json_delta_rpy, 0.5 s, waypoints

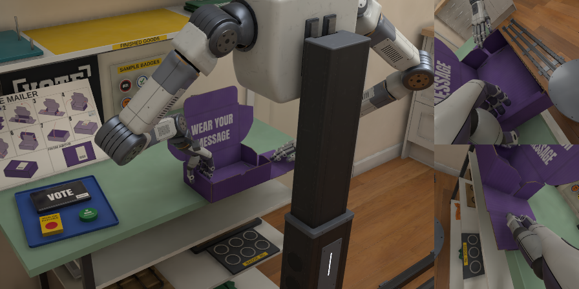R 240 -290 804, 4 3 -100, 61 79 5, 30, tips 56 104 74, 26 143 97, 4 154 100, -17 144 98, -40 123 85. L 295 122 875, 0 11 -99, -1 99 11, 37, tips 15 -23 124, 22 -80 126, 4 -71 125, -13 -71 121, -28 -73 109. Base. Camera -900 934 1766, 71 -53 -47, -59 -80 0

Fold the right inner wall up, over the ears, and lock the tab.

{"right": {"position": {"x": -6.9, "y": -3.4, "z": -7.4}, "rotation": {"roll": -1.6, "pitch": 2.1, "yaw": 0.8}, "grip": 0.16, "thumb": {"thumb_x": 0.8, "thumb_y": 0.4, "thumb_z": 0.2}, "index": {"index_x": 0.0, "index_y": 0.1, "index_z": -0.1}, "middle": {"middle_x": 5.0, "middle_y": -21.0, "middle_z": 18.1}, "ring": {"ring_x": -0.5, "ring_y": 1.2, "ring_z": -0.2}}, "left": {"position": {"x": -0.2, "y": 30.1, "z": 70.5}, "rotation": {"roll": -2.6, "pitch": -0.1, "yaw": 4.6}, "grip": 0.34, "thumb": {"thumb_x": 0.0, "thumb_y": -0.1, "thumb_z": 0.0}, "index": {"index_x": -1.0, "index_y": 9.0, "index_z": -1.0}, "middle": {"middle_x": -0.3, "middle_y": -0.6, "middle_z": 0.3}, "ring": {"ring_x": 0.0, "ring_y": 0.6, "ring_z": 0.1}, "little": {"little_x": -0.2, "little_y": -0.1, "little_z": 0.0}}, "base": {"forward": 0.0, "left": -0.1, "turn_left": 0.0}}
